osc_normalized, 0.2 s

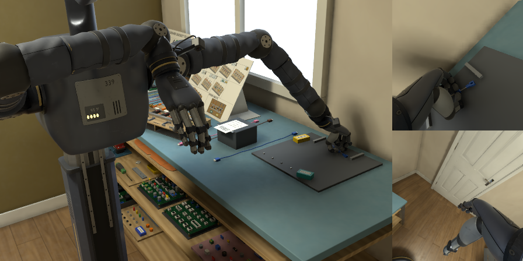R 435 73 1168, 0 0 -100, 100 0 0, 96, tips 15 -12 123, 21 106 124, 4 106 125, -13 107 122, -28 104 102. L 204 837 803, 0 0 -100, -22 -98 0, 0, tips 18 -36 105, 19 -55 107, 6 -44 69, -10 -40 61, -21 -40 56. Base. Camera 1163 -352 1544, -79 48 -40, 53 84 -5

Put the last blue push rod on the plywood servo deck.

[0.000, 0.000, 0.000, 0.000, 0.000, 0.000, -1.00, 0.000, 0.000, 0.000, 0.000, 0.000, 0.000, 0.000, 0.000, 0.000, 0.000, 0.000, 0.000, 0.000, 0.000, 0.000, 0.000, 0.001, 0.005, 0.000, 0.000, 0.000, 1.00, 0.000, 0.000, 0.000, 0.000, 0.000, 0.000, 0.000, -0.001, -0.017, 0.000, 0.000, -0.008, -0.002, 0.000, -0.008, 0.000, 0.000, 0.000]
